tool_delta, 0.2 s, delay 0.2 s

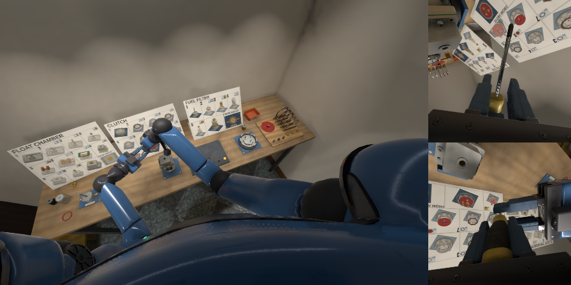R -335 617 371, -59 80 8, -44 -23 -87, 30. L -365 654 371, 40 28 87, -68 -55 49, 28. Base. Camera 914, 0 84 54, 100 0 0

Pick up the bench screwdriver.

R499500499500500500470 L500499475500500500500 B500500500
